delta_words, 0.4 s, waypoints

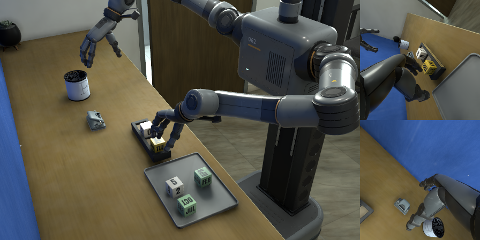R -270 574 1191, 0 100 0, -82 0 -57, 96, tips 17 -13 122, 29 106 123, 6 107 125, -18 107 121. L -64 737 936, -42 88 -22, 45 0 -89, 58, tips 16 -9 123, 27 -84 125, 6 -84 124, -13 -40 65. Base. Camera 836, -1 57 82, 100 1 0

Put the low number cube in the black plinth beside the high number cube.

R right 0 L right 31 down 20 near 106 tipaway 12 ccw 4 tipright 21 open 1t500501500i500500500m500500500r500500501 B500500500
